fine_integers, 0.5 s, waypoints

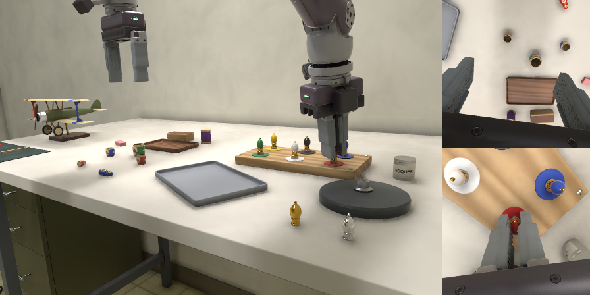R 664 -141 44, 18 2 -98, 89 -44 15, 12. L 485 234 189, 0 0 -100, 0 100 0, 94. Camera 103 -427 188, 68 70 -21, 71 -71 -4
66420,-14098,4440,25889,16266,2494,1221,48481,23415,18852,1,-31395,2,9400

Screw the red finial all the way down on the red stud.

66280,-14250,4640,25718,16275,2458,4821,48484,23433,18844,3,-31405,-1,9400
